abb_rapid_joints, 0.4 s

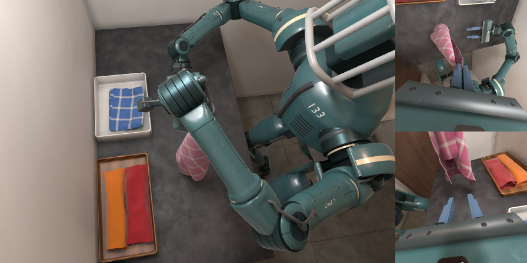R joints 45 57 -53 108 123 -57 -65, 415 -109 159, -3 90 -44, 100 2 -2, 31. L joints 115 21 -76 71 -50 108 47, 425 47 448, -22 -33 -92, -29 -88 38, 2. Torso joints 325. Camera 511 372 1063, -12 -40 -91, -99 15 6
T_ROB_R: MoveAbsJ [44.8,57.5,-53.2,107.5,122.9,-57.0,-64.9], vmax, fine, tool0;
T_ROB_R: g_MoveTo 31.0;
T_ROB_L: MoveAbsJ [115.3,21.4,-76.0,71.5,-50.3,107.6,46.8], vmax, fine, tool0;
T_ROB_L: g_MoveTo 1.9;
Set_torso [324.9];

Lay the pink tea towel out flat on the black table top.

T_ROB_R: MoveAbsJ [45.6,52.6,-55.1,105.8,124.7,-58.1,-68.3], vmax, fine, tool0;
T_ROB_L: g_MoveTo 0.0;
